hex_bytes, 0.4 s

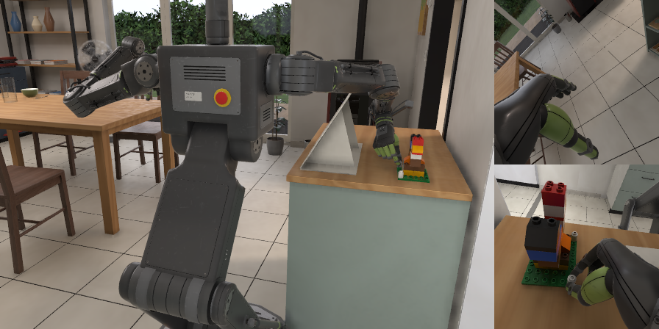R 528 429 1340, 39 88 -26, -55 0 -83, 4, tips 16 32 124, 16 57 126, 7 45 63, -10 43 56, -22 42 51. L -369 238 1633, 0 100 0, -35 0 -94, 96, tips 15 12 123, 21 -106 124, 4 -106 125, -13 -107 122, -28 -104 102. Base. Camera 1265, 0 31 95, 100 0 0

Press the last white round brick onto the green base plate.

8137F480C800800800FFF8008008008008008008008008008008008008008008008027FC801800800800000800800800800800800800800800800800800800800800800800800
